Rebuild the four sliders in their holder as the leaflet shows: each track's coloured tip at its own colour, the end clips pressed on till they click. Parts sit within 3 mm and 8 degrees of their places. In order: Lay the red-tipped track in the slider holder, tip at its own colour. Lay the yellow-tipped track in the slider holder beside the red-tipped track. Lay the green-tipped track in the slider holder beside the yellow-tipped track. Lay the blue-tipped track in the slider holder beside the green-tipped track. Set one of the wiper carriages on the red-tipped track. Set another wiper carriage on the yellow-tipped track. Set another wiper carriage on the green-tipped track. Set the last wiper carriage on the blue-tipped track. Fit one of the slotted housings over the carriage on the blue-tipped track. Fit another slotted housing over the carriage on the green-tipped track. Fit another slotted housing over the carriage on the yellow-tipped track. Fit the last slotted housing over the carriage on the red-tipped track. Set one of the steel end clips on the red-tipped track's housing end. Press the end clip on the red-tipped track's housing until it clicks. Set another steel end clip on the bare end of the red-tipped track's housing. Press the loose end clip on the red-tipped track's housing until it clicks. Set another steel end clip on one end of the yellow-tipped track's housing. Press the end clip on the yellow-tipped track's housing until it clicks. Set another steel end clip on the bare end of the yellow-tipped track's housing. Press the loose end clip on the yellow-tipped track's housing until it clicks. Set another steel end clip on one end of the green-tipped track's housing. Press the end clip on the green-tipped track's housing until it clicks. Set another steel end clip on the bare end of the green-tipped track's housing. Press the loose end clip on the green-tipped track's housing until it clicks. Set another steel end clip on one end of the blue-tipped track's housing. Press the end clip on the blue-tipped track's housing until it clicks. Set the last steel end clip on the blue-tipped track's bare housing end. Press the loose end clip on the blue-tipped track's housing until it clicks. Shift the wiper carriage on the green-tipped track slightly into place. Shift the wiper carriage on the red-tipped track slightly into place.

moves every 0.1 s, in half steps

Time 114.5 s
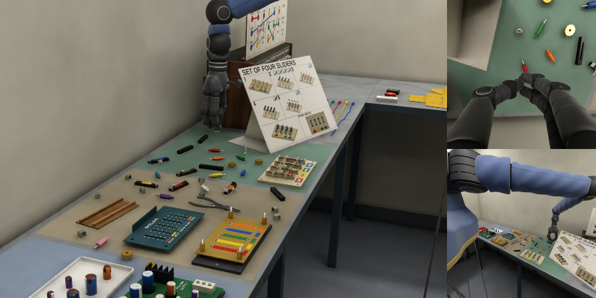C518 R497628701497600499454498411000t500493675i515507678m485507677e593492721

R599496427494542499500
R601498427492542497500
R599498427492542497500
R599498427492542497500
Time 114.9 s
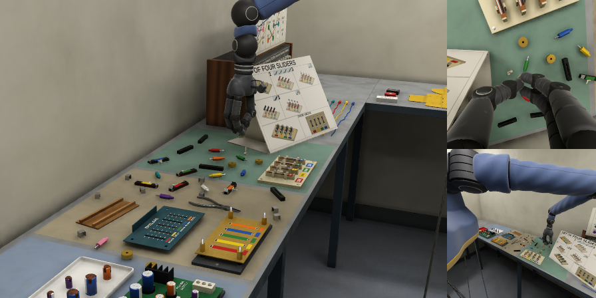C518 R517628686496600496429495430000t500493675i515507678m485507677e606490726

R599496427493540497500
R601496427493538497500
R599498427493536497500
R593502432493530497500
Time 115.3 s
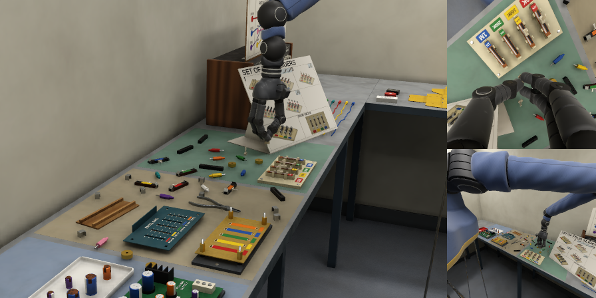C518 R537628671496600494413494452000t500493675i515507678m485507677e616487729

R584506439495524497500
R570516451496518499500
R547530465498510498500
R527536480
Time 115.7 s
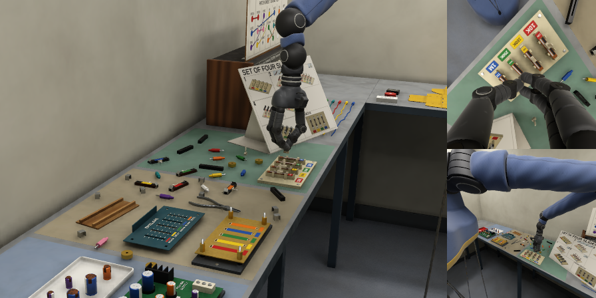C518 R549633662496600492408494462000t500493675i515507678m485507677e619486730

R511532490
R504520497
hold
Ri500494497
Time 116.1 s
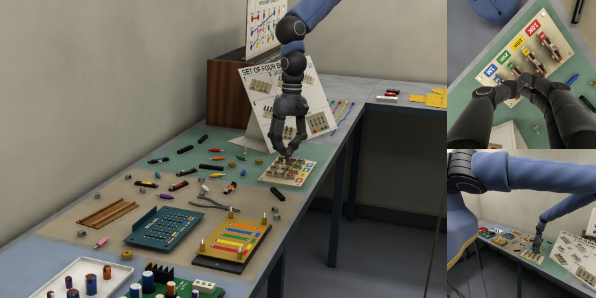C518 R550637662497600492408494462000t500493675i515507678m485507677e617488730

hold
hold
hold
hold
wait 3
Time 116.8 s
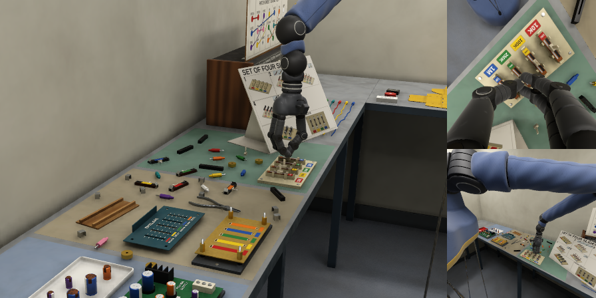C518 R550637662497600492408494461000t500493675i515507677m485507677e617488730

R502498498
hold
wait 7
R504498497500500502500
R506502497498502502500
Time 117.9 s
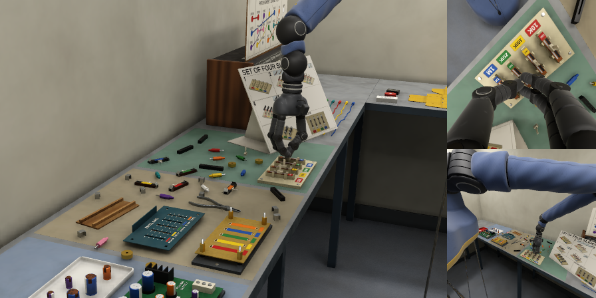C518 R550637662496600492408493462000t500493675i515507677m485507677e617488730

R508504497498502502500
R506506499
R506506499
R504504497
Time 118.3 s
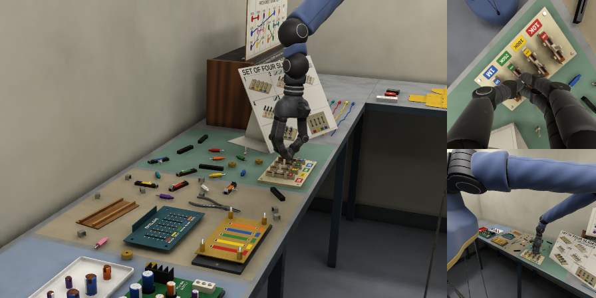C518 R551639662496600491408493462000t500493675i515507677m485507677e617488730

R502502498
R502502498
R502504498
R502504498
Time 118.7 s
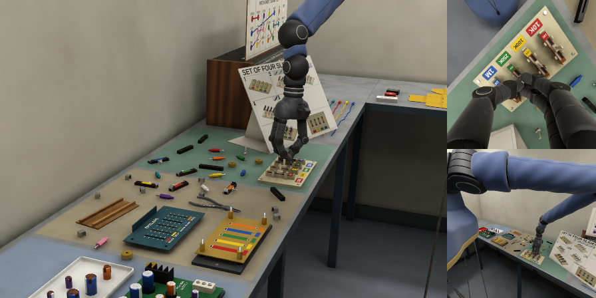C518 R551640662495600491408492462000t500493675i515507677m485507677e617488730

R502496500
hold
R502496498
hold
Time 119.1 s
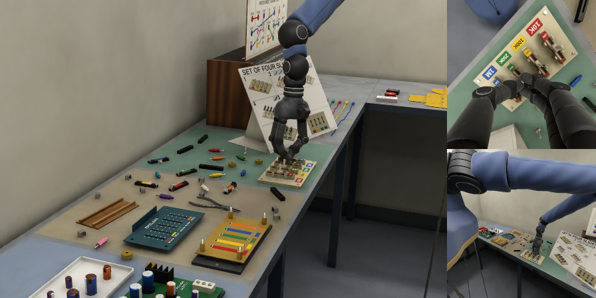C518 R551640662496600491408492462000t500493675i515507677m485507677e617488730

hold
hold
R502496498500486502500t500503499i500496498m500499499
R500498498500474502500t500501500i500499500m500499500
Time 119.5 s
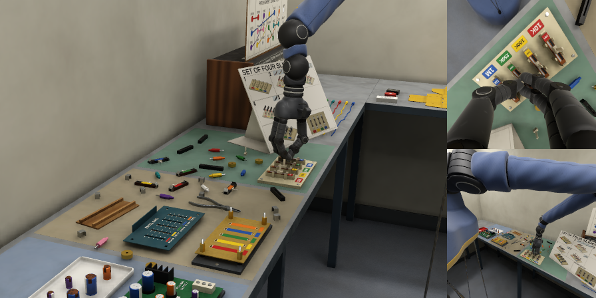C518 R551640661495599491410492456000t500493676i515507677m485507676e617488730

R500498500500478500500t500499500i500501500m500501500
Rt500498500i500502500m500503500
Rt500496500i500503500m500504500
Rt500493500i500506500m500506500
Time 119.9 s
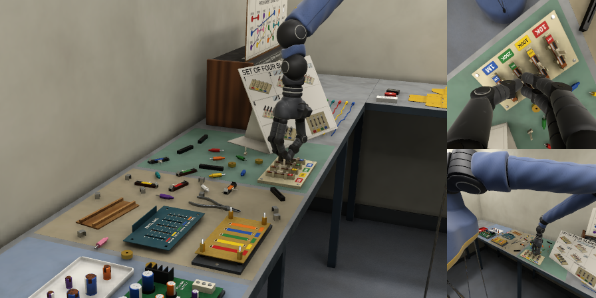C518 R550640662496599491414492450000t500490676i515510677m485510677e617488729

Rt500490500i500509500m500507501
Ri500507500m500506501
Rt500496501i500504501
hold
R502494498
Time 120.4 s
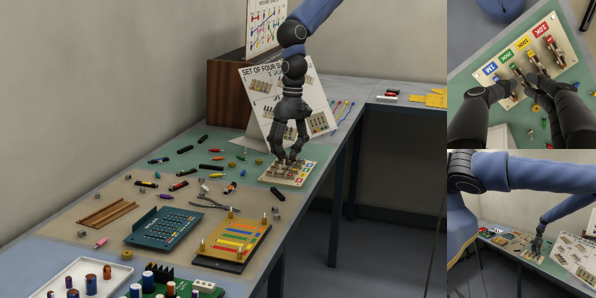C518 R550640662496599491413492450013t500481677i515517678m485516677e617488729

R502480498m500501501
R502466500500498500500
R495452507500490500500
R482446515502478500500
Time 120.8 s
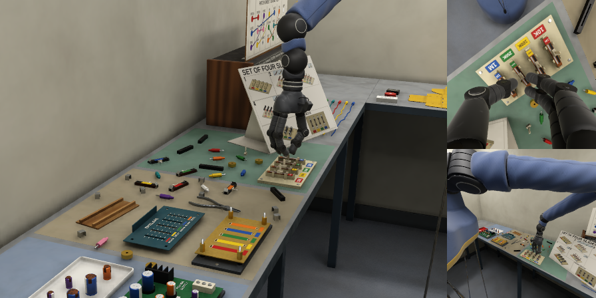C518 R550634662496599490415492448014t500481677i515518678m485517678e619486730

R468462527504462499500
R455486537504448499500
R451500541502440500500
R455502539502440500500
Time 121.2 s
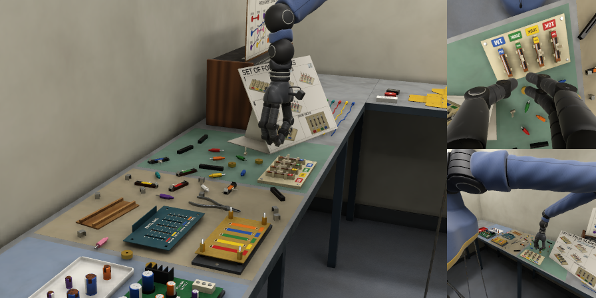C518 R541630670500600492438493422014t500481677i515517678m485517678e617487730

R459500534502442502500
R460498532504442501500
R462498534502440500500
R463498538502440500500
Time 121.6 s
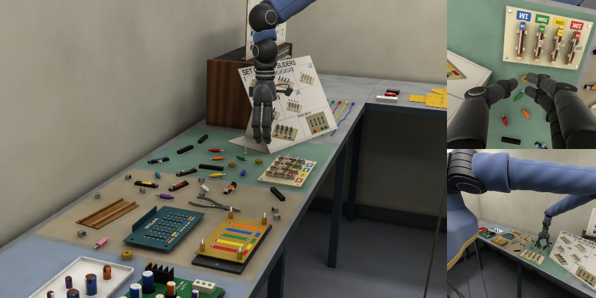C518 R533630676503600493471494404014t500481677i515517678m485517678e611489728

R463498540502440500500
R463498540502440498500
R460502542500442498500
R460510542500444498500
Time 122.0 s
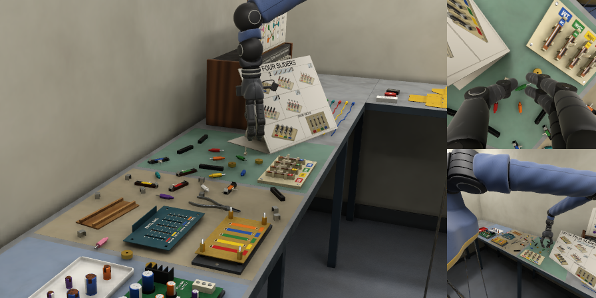C518 R524631686507600495519494402014t500481677i515517678m485517678e606491726

R467524537500452498500e455512484
R476534528500462500500e457512484
R484534514500478502500e472516488
R497526507e483516492
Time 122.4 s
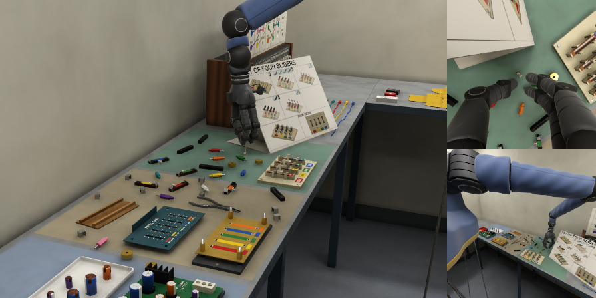C518 R518637693509600497545493411014t500481677i515517678m485517678e598494723

R502512500
R502500498
R504496497500500500500
hold
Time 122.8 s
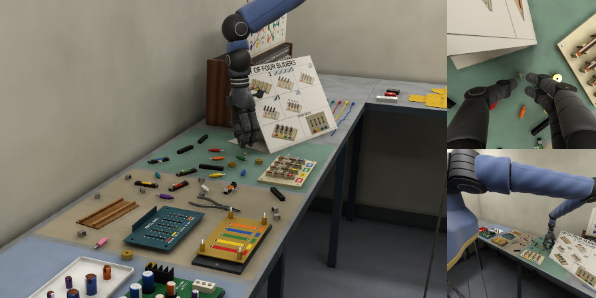C518 R518639693509600497546493411014t500481677i515517678m485517678e598495723

hold
hold
hold
R502510500500498500500
R500522500500496500500
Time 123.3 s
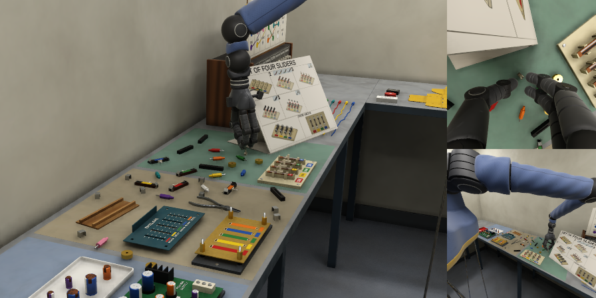C518 R518641693509600497546493412014t500481677i515517678m485517678e597495723

R500524498500496500500
R502520498500496502500
R504510497
hold
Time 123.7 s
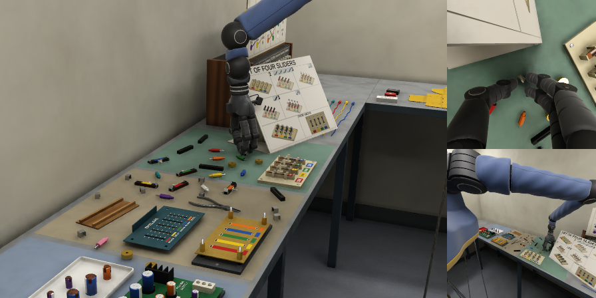C518 R517645693509600497548493413014t500481677i515517678m485517678e596497722

hold
hold
hold
Rt500505500i500495500m500494500
hold
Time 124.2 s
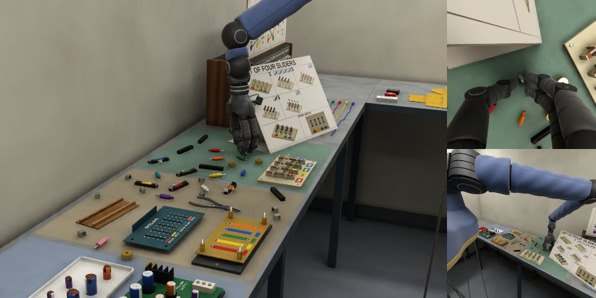C518 R517645693509600497548493413012t500482677i515517678m485516679e596497722

Rt500505500i500495500m500494500
Rt500505500i500495500m500494500
Rt500505500i500495500m500495500
Rt500502500i500498500m500499500
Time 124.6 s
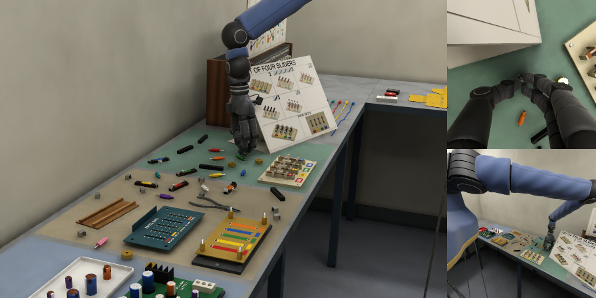C518 R517645693509600497548493413000t500489677i515510678m485509679e596497722

Rt500504499i500497499m500496499
Rt500506497i500495498m500494497
Rt500508496i500494497m500493497
Ri500494498
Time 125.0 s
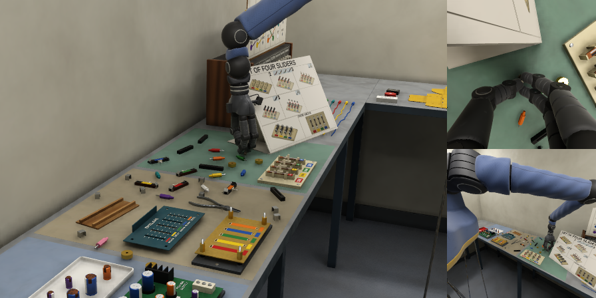C518 R517645693509600497548493413000t500493676i515508677m485505677e596497722

hold
R502488498t500505498
R504472497
R507452495502512500500
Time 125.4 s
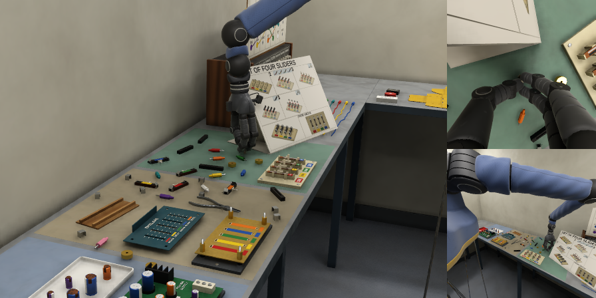C518 R517643693509600497548493413000t500493675i515507678m485505677e597496723

R517438491502536500500
R528440486502554502500
R540452480502562502500
R543466476502562502500
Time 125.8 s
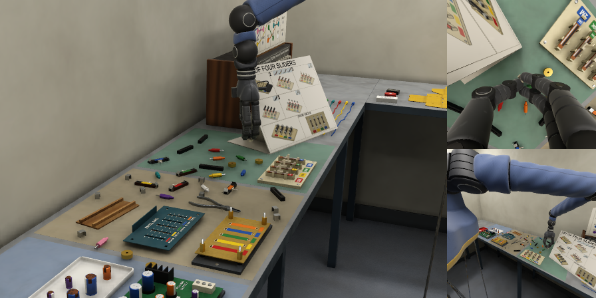C518 R522632690506600496517495401000t500493675i515507678m485505677e606491726

R547478475500564502500
R547486473500564500500
R547490473498564500500
R545492473498564500500
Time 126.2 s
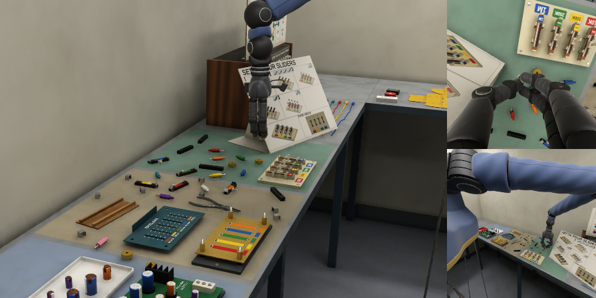C518 R531629685503600494471496405000t500493675i515507678m485505677e614488729

R549494475498564500500
R549494473498564500500
R551496472498562500500
R554500470496562501500
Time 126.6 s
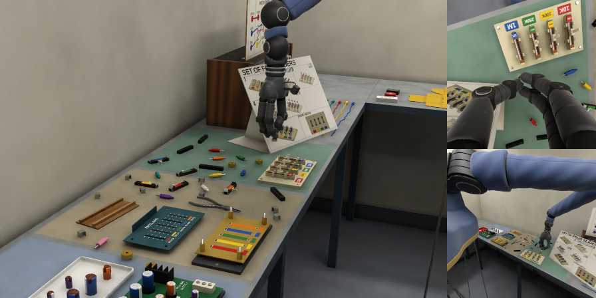C518 R541628680499600493431495428000t500493675i515507678m485505677e622484731

R558502467496564501500
R556512468496554499500
R551526472496536499500
R534534481498520500500
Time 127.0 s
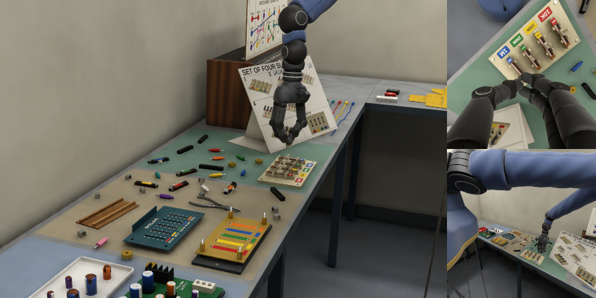C518 R552632674497600491409493459000t500493675i515507678m485505677e627482732

R517532489
R506524497
Ri500495498
hold
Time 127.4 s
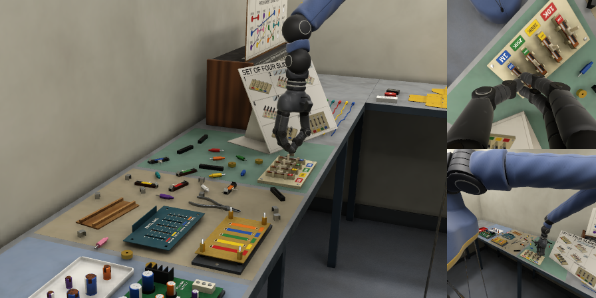C518 R554638673496600491408493462000t500493675i515507678m485505677e625483731

hold
hold
hold
hold
hold
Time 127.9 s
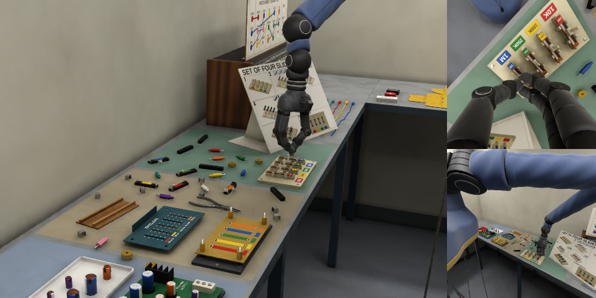C518 R554637673496600491408493462000t500493675i515507678m485505677e625483731

R502498498500502500500
R504500497500504500500
R506504497500504500500
R504504497
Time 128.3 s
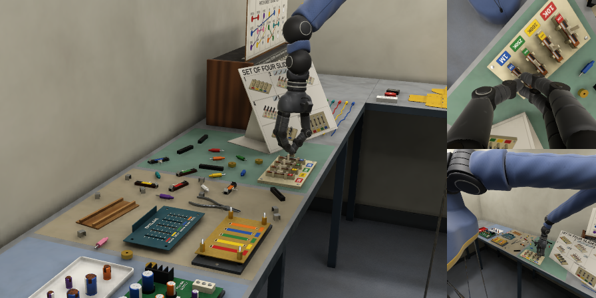C518 R554638673496600491407493464000t500493676i515507678m485505677e625483731

R502504498
R502504498
R502504498
R502502498
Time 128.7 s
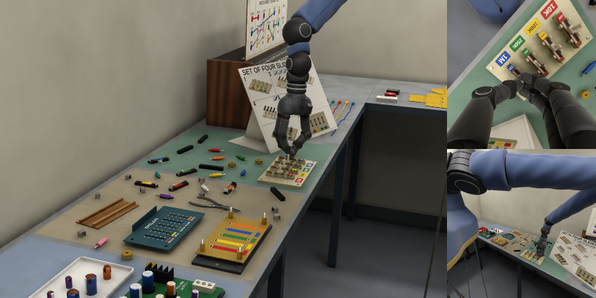C518 R554640672496600491407493464000t500493675i515507678m485505677e624483731

R502502498
R504502499
R504502499
R502496498
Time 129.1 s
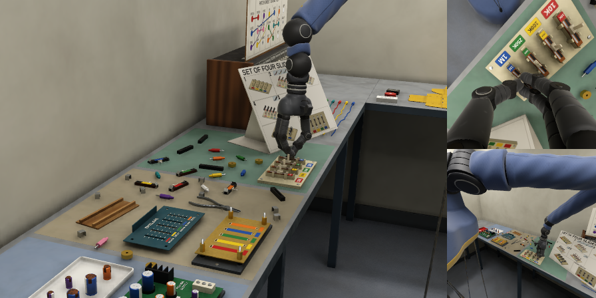C518 R554640673496599491407493464000t500493675i515507677m485505677e624484731

hold
hold
hold
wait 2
R502498498500486500500t500503499i500497498m500497499
